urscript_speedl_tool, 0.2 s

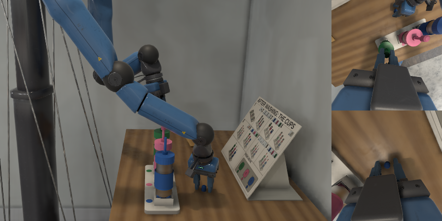R 153 569 1076, 11 95 28, 93 0 -38, 37. L 0 348 1194, 26 95 -15, -51 1 -86, 16. Base. Camera 586, 1 27 96, 100 -3 0

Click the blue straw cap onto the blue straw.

speedl(in_tool([0.002, 0.000, -0.001, 0.00, 0.00, 0.00]), a=5) # right
rq_move(233) # right
speedl(in_tool([0.000, 0.000, 0.000, 0.00, 0.00, 0.00]), a=5) # left
rq_move(234) # left
set_base([0.000, 0.000, 0.00])
